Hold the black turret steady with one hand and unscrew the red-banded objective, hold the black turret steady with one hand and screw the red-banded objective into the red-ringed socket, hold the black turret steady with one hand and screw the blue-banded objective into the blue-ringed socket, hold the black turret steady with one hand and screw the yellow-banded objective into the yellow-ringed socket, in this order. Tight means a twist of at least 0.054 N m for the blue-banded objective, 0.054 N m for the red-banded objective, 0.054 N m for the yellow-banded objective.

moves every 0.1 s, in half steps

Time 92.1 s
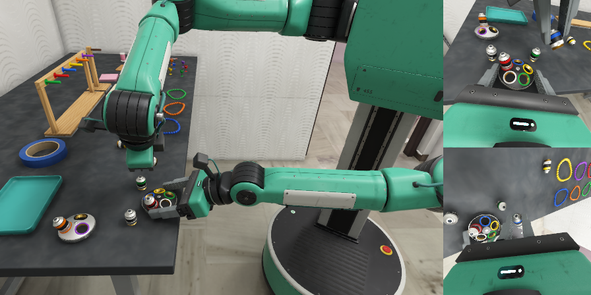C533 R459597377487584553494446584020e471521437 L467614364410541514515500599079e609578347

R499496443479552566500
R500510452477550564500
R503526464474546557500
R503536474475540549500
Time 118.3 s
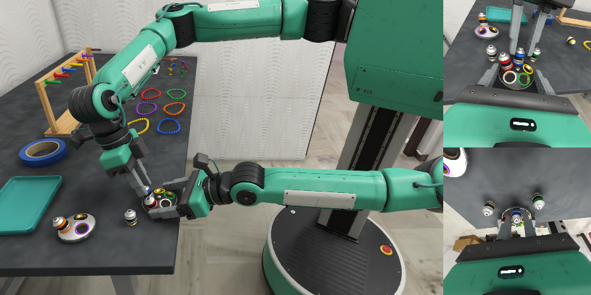C533 R461607365534594495496506600026e469535454 L467614364410541514515500599079e609578347

R504496501461392507500e501502496
R504496503463392505500
R502496500463394505500
R502498500461394505500
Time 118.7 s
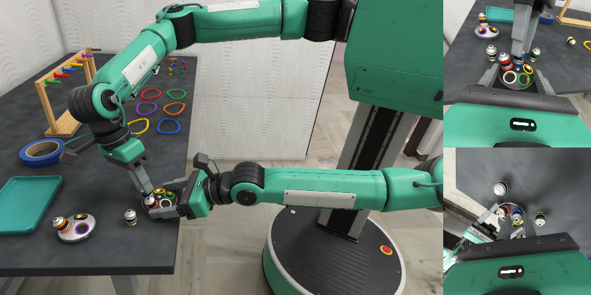C533 R461607365534594496422531554026e469536454 L467614364410541514515500599079e609578347

R502498500461394505500
R504498503461394507500
R504498501461392507500
R502496500461392505500
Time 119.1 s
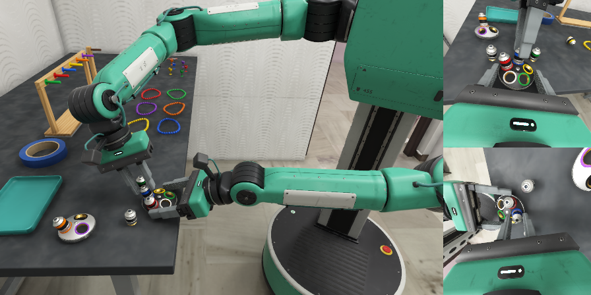C533 R461607365534594495409532475026e470538455 L467614364410541514515500599079e609578347

R504498501463394505500e501500494
R504496501463394505500
R502494500461394505500
R502498502461392505500
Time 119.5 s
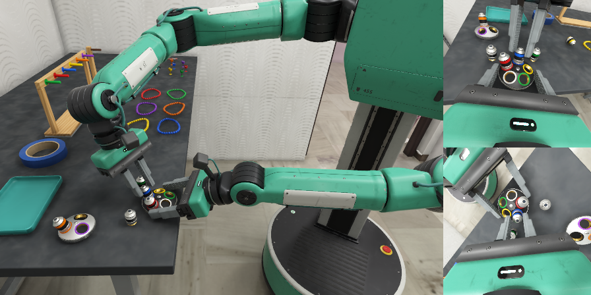C533 R461607365535594496455513412026e470538454 L467614364410541514515500599079e609578347

R502498502461392507500
R504498501463394507500
R504498501463396505500
R504498501467406504500
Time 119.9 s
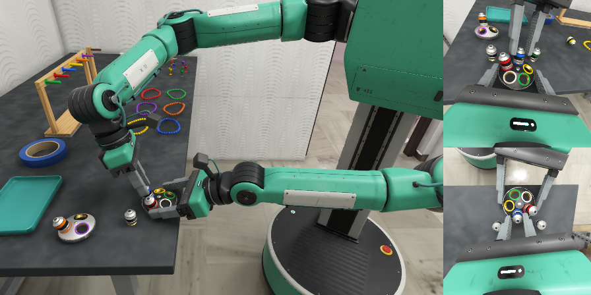C533 R461607365534594496529485406026e470540455 L467614364410541514515500599079e609578347

R502496500473422505500
R502496500483454504500
hold
R502498502
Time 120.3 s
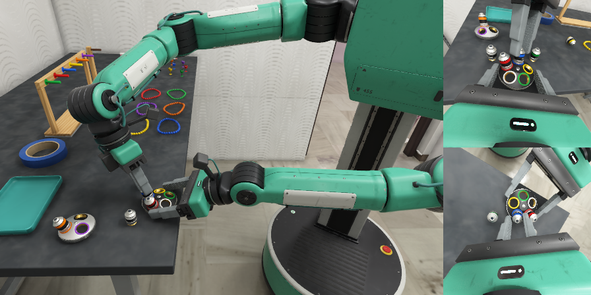C533 R461607365534594496561474425026e470541455 L467614364410541514515500599079e609578347

R504498503500500500500
hold
R502496500500500500490
R502496500502504500500
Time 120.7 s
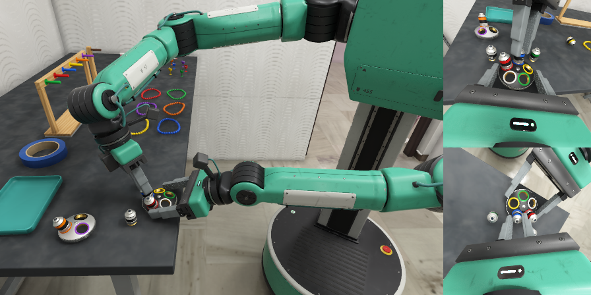C533 R461607365534594496561474425021e470541455 L467614364410541514515500599079e609578347

R502498500506516501500e499494492
R502498500518550498500
R502498502531584496500
R502498502535602495500
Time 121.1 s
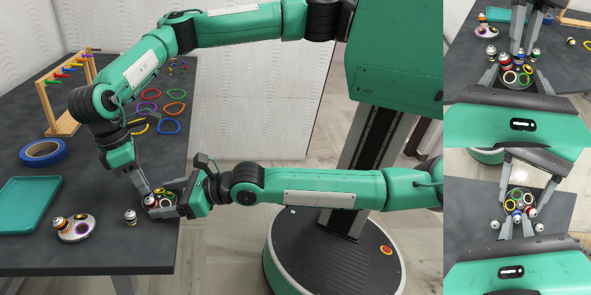C533 R461607365534594496523488404021e470539454 L467614364410541514515500599079e609578347

R502498502537606495500
R502498502539608495500
R502498502539608495500e499492494
R502498502537606495500
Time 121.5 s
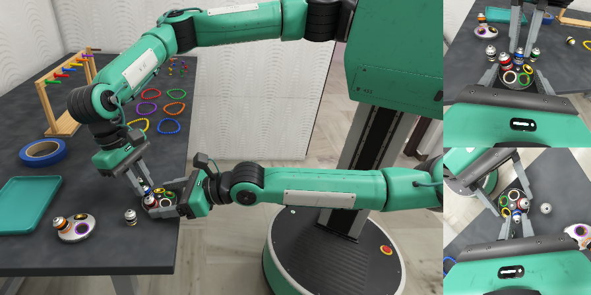C533 R461607365535594496449515416021e470538454 L467614364410541514516500599079e609578347

R502498502537606497500
R502496502539606497500
R502496502539608495500
R502496502539608495500
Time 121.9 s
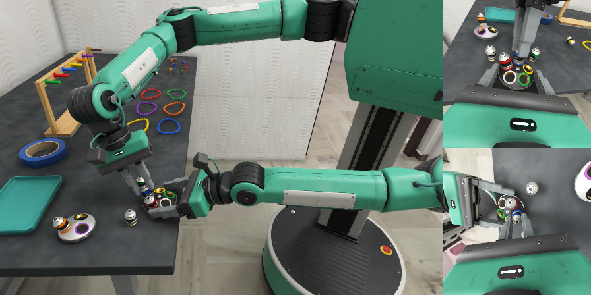C533 R461607365535594495407533482021e470537454 L467614364410541515516500599079e609578347

R502496502539606495500
R502496502539606495500e499490492
R504496503539606495500
R504496503539606495500
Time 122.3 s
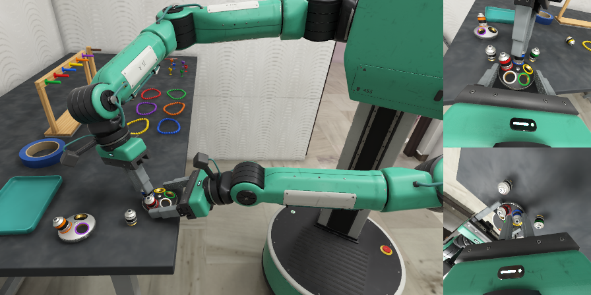C533 R461607365534594495426530560021e469536454 L467614364410541515516500599079e609578347

R504496503539606495500
R504496503539606495500
R504496503537606495500
R504496503537606495500e499490494
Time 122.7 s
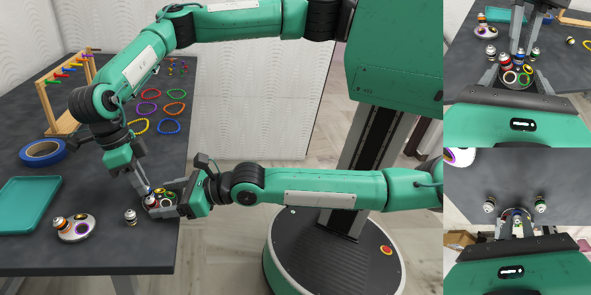C533 R461608365534594495492508599021e469535454 L467614364410541514516500599079e609578347

R504494503539608495500
R504494501539608495500
R504496501537606495500
R502496500537606495500
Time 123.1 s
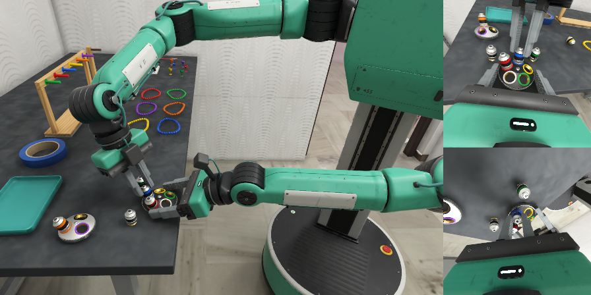C533 R461607365533594496564481575021e469533454 L467614364410541514516500599079e610578347

R502496502537604495500
R502496502533594494500
R502496500527578495500
R502496500516546498500e499490490
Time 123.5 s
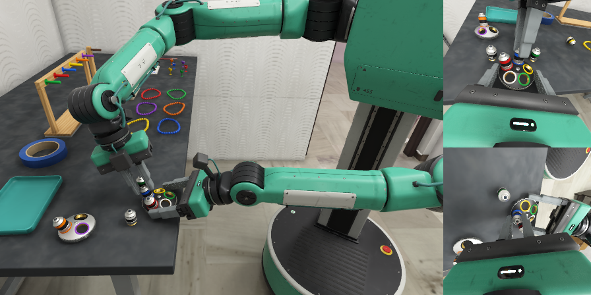C533 R461608365534594496593467518021e469532453 L467614364410541514515500599079e609578347

hold
hold
R502496500500500500500
R502496500500500500510
R502496500498496502505
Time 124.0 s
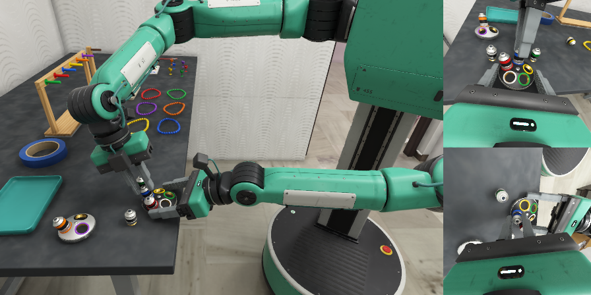C533 R461608365534594496593467515021e469531453 L467614364410541514515500599079e609578347

R504496501494486501500
R504496503482452502500
R504498503471416504500
R502498500463398505500
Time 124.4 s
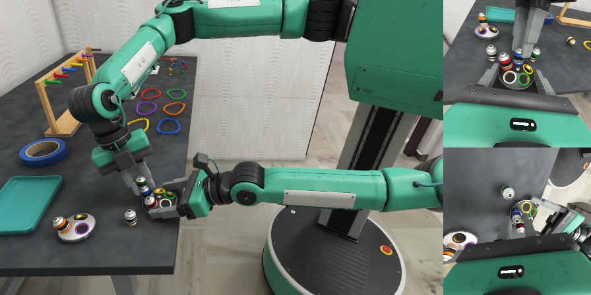C533 R461607365534594496583472548026e469532453 L467614364410541514515500599079e609578347

R502498500463394507500
R502496502463392507500
R504496501461392505500
R504498501461394505500
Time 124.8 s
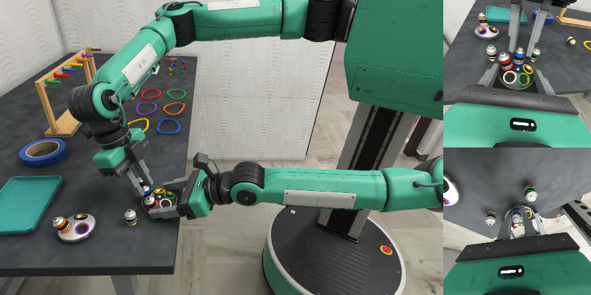C533 R461607365534594496524496597026e469534454 L467614364410541514515500599079e609578347

R504498501461394505500
R502496500463394507500e501506494
R502498500463394507500
R504496501461394505500
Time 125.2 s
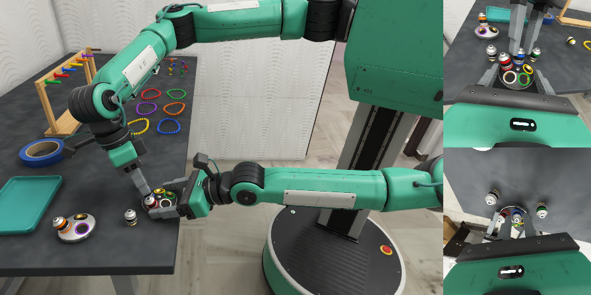C533 R461607365534594496449522583026e469535454 L467614364410541514515500599079e609578347

R504498503461394505500
R502498502461394505500e501504496
R502498500463394505500
R502496500463394507500
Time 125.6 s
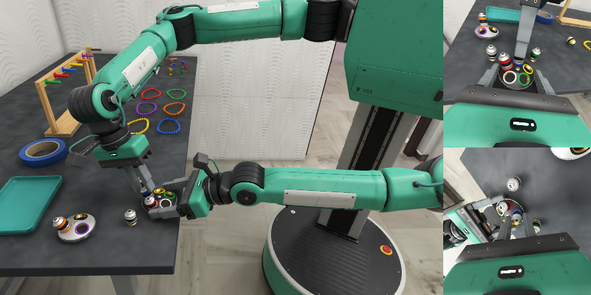C533 R461607365535594496408535516026e469536454 L467614364410541514515500599079e609578347

R504498501461392507500
R504496503461392505500
R504496501463394505500
R502498500463394505500
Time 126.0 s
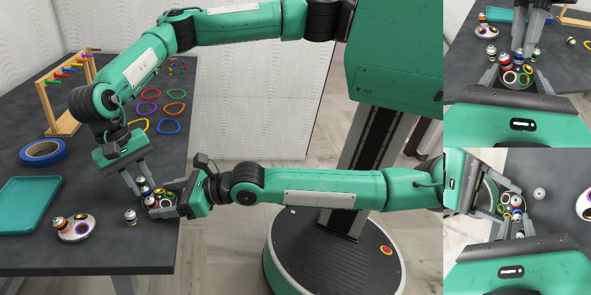C533 R461607365534594496425524438026e470538455 L467614364410541514515500599079e609578347

R502498500461394505500e501502494
R502498500461394505500
R504496501461394505500
R504498503463394505500
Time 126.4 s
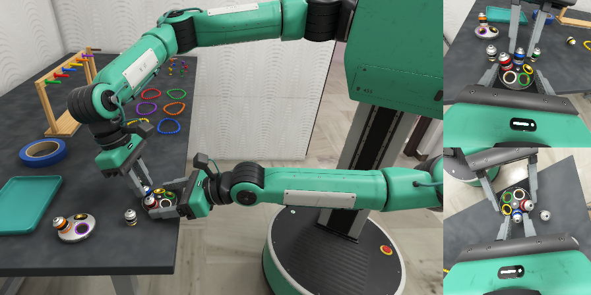C533 R461607365535594496491499400026e470539455 L467614364410541514515500599079e609578347

R502498502463396507500
R502498500467406506500
R504496501473422505500
R504496501484454502500
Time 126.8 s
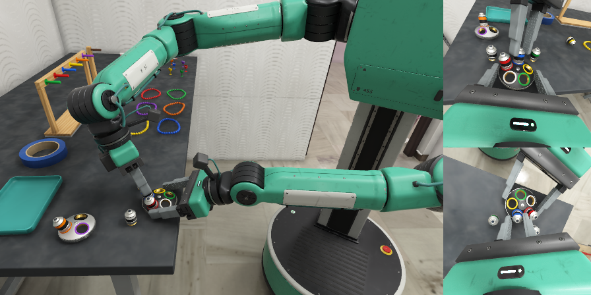C533 R461607365534594496555477420026e470540455 L467614364410541514515500599079e609578347

hold
hold
hold
R502498500502504500491
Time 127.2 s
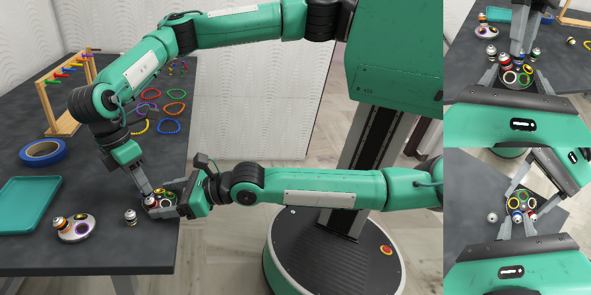C533 R461607365534594496561474425026e470540455 L467614364410541514515500599079e609578347

R502498500504514501500
R502498500516546498500
R502498502529578496500e499492494
R502498502535594497500
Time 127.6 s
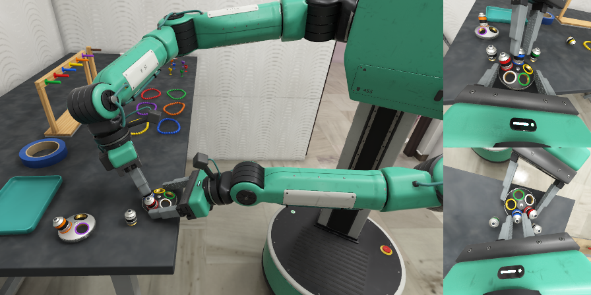C533 R461607365535594496534484407021e470540454 L467614364410541514515500599079e609578347

R502498502535598497500
R502498502535598497500
R502498502535598495500
R502498500535598495500
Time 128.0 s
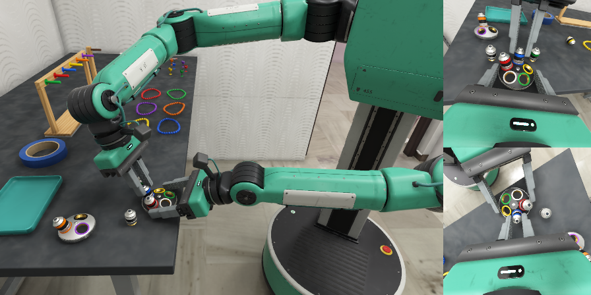C533 R461607365535594496464509407021e470539454 L467614364410541514516500599079e609578347

R502498500535598497500
R502498502535598497500e499490496
R502498502535598497500
R504498503535598497500
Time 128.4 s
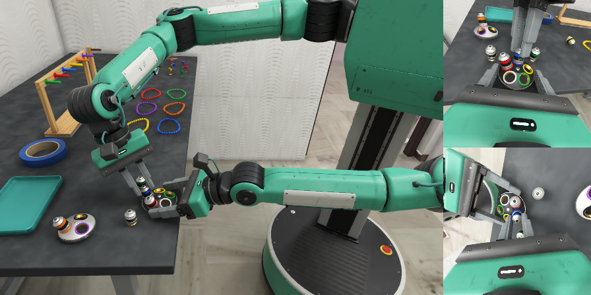C533 R461607365535594495418528449021e470537454 L467614364410541514516500599079e609578347

R504496503535598497500
R502496502535598495500
R502496502535598495500
R504496503535598495500
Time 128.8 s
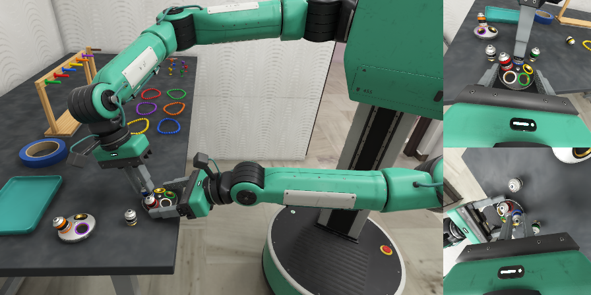C533 R461607365534594495412534532021e469537455 L467614364410541514516500599079e609578347

R504496503535598495500
R504496503537598495500e499492490
R504496503537598495500
R504496501535596495500
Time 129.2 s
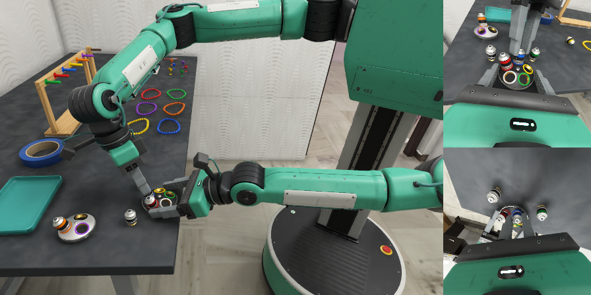C533 R461607365534594495458520589021e469535454 L467614364410541515516500599079e609578347

R504496501535596495500
R504496503535598495500
R504496503533596494500
R504496501529580496500e499494490
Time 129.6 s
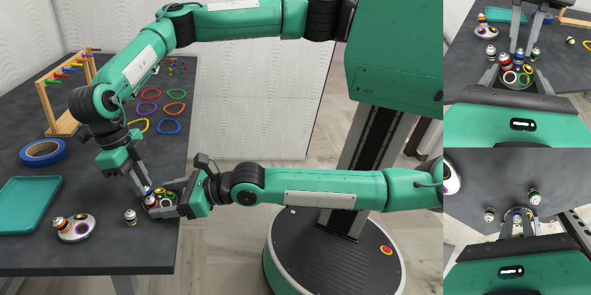C533 R461607365534594495526495596021e469534454 L467614364410541514516500599079e609578347

R504496501523562497500
R504496501518554498500
R502496502518552498500
R502496502519552496500
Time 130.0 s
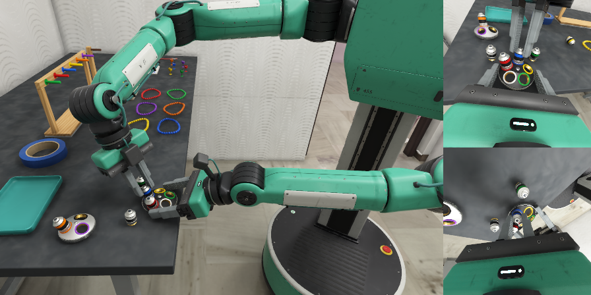C533 R461607365533594496563481575021e469533454 L467614364410541515516500599079e609578347

R502496500519552496500
R502496500518552498500
R504496501516548498500
R504496501510530499500
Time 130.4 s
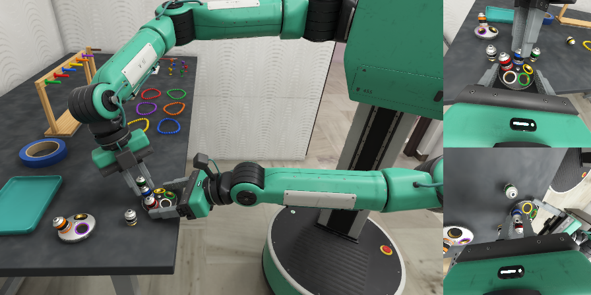C533 R461607365534594496585472545021e469533454 L467614364410541514516500599079e609578347

R502496502504512499500
hold
hold
hold
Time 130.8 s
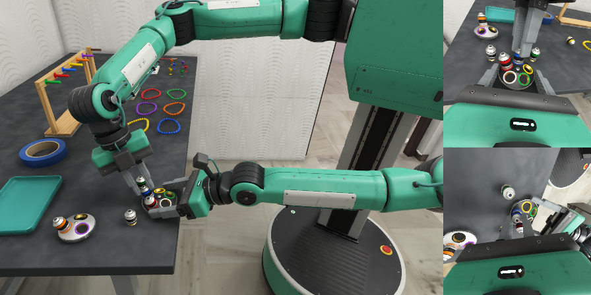C533 R461607365534594495587470540021e469533454 L467614364410541514516500599079e609578347

R504496501500500502510
R504496501500500500505
hold
hold
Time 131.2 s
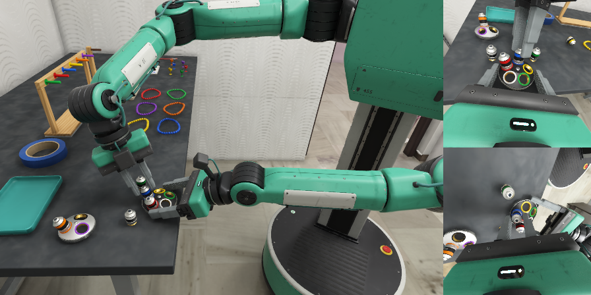C533 R461607365534594495587470540026e469533454 L467614364410541514515500599079e609578347

R500494502
R498486502
R493478509499496506500
R485472520496490512500
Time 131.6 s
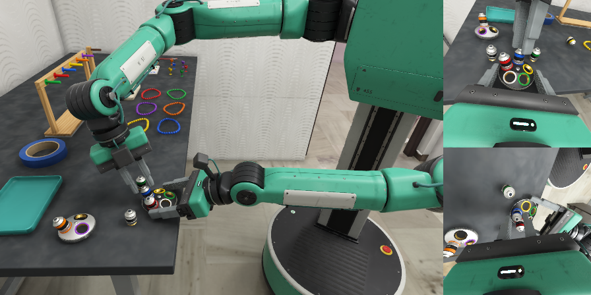C533 R460605365533594496587472541026e469532454 L467614364410541514515500599079e609578347

R479476540493478521503
R472486561492464533500
R468494574493454541503
R465496578494452544500
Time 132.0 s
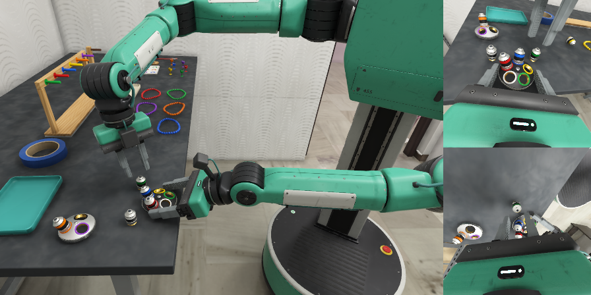C533 R454602377513599496578493562032e469529467 L467614364410541514515500599079e609578347

R465498578498452544503
R465498578502450543500
R467498578506450543500
R468498576510452544500
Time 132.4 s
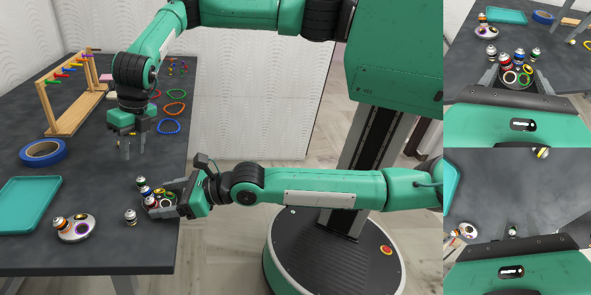C533 R446602393483598495550513586035e473527485 L467614364410541514515500599079e609578347

R467498578514454544505
R465498578516454545500
R467498578521456543503
R468498576525458544500
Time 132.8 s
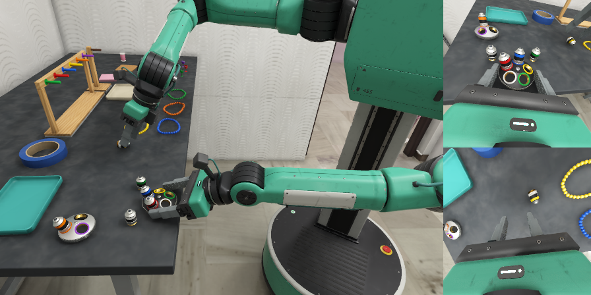C533 R439602407458590495518514597043e478526499 L467614364410541514515500599079e609578347

R473498565523466537500
R480498546517476526500
R488496527510486515500
R496496512
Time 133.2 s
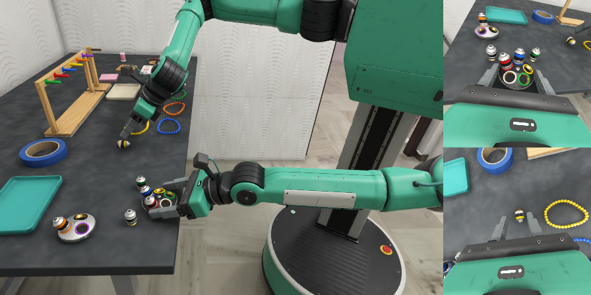C533 R433602419438578495493501600043e482524507 L467614364410541514515500599079e609578347

hold
R504498501
hold
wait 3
R500506502e493492489 Le495488505
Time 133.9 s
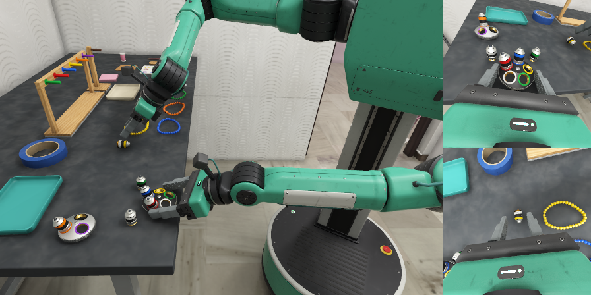C533 R433602420438578495493500600043e483524507 L467614364410541514515500599079e609578347

R498518502
R498534502
R498542500
R498536502
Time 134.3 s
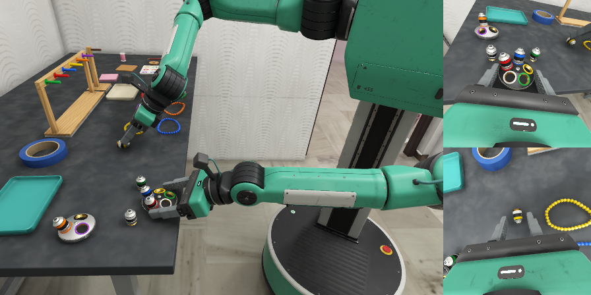C533 R432609420438578495493500600043e481524504 L467614364410541514515500599079e609577348

R498524502500500502500
R500512500
R500506500
R502502502
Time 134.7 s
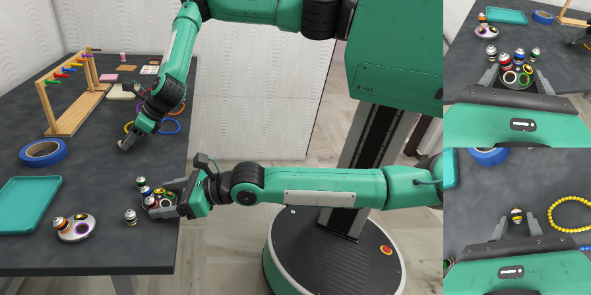C533 R432613420437578495493500600043e480525502 L467614364410541514515500599079e609577348

hold
R502498500
R502496500500500500469
hold
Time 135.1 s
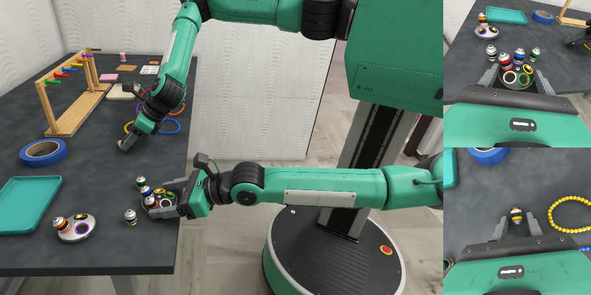C533 R432614420437578495493500600033e480525502 L467614364410541514515500599079e609577348

hold
hold
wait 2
R502488500
R504480499502498498500
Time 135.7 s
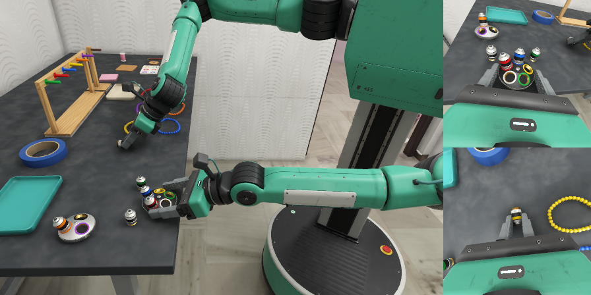C533 R432613420437578495493500600021e480525502 L467614364410541514515500599079e609577348

R509470491513492492500
R516466482526486483500
R524466469538478473500
R534470458543472465500
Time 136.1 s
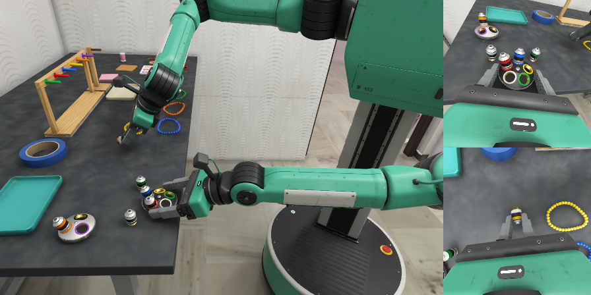C533 R434607416447585503482485597021e478525499 L467614364410541514515500599079e609577348

R544476443543468461500
R553480434542468459500e464510403
R558482427538466457500e466504389
R561482423534464454500
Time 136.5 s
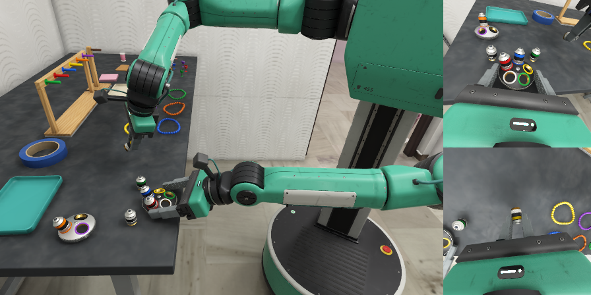C533 R444603403471593521452467582021e472527481 L467614364410541514515500599079e609577348

R561484423531464452500
R561484423527466451500
R560486425523466449500
R560486427519466446500
